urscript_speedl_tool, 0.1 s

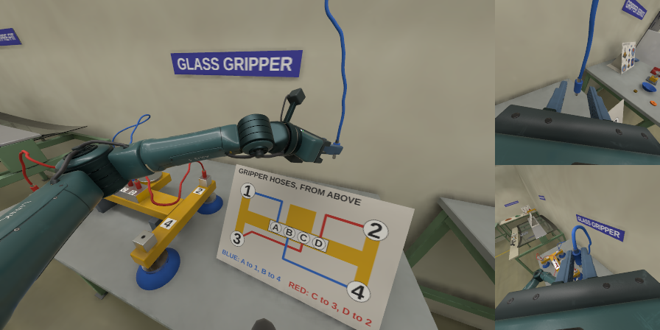R 220 -275 293, -62 28 73, 76 0 65, 15. L 198 170 368, 88 28 39, 40 1 -92, 39. Base. Camera 522, 0 52 85, 100 0 0

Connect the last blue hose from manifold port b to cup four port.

speedl(in_tool([0.000, 0.000, 0.000, 0.00, 0.00, 0.00]), a=5) # right
rq_move(255) # right
speedl(in_tool([0.011, 0.004, 0.068, -0.01, 0.09, -0.01]), a=5) # left
rq_move(173) # left
set_base([0.000, 0.000, 0.00])
